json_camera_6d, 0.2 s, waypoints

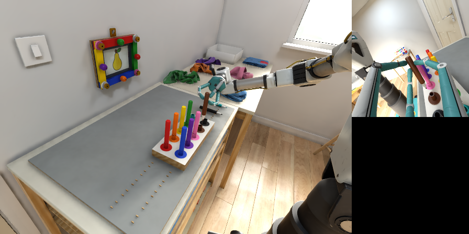R 129 -73 723, -39 50 -77, -52 58 63, 20, tips 0 -16 198, 16 9 199, -13 6 198. Base. Camera 529, 9 -83 -56
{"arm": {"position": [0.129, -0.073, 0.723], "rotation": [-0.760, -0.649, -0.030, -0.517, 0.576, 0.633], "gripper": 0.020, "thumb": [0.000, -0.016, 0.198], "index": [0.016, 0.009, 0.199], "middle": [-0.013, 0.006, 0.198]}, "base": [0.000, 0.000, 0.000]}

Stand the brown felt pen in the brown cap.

{"arm": {"position": [0.127, -0.063, 0.733], "rotation": [-0.749, -0.661, -0.043, -0.534, 0.564, 0.631], "gripper": 0.005, "thumb": [0.000, -0.015, 0.198], "index": [0.011, 0.006, 0.198], "middle": [-0.011, 0.007, 0.197]}, "base": [0.000, 0.000, 0.000]}
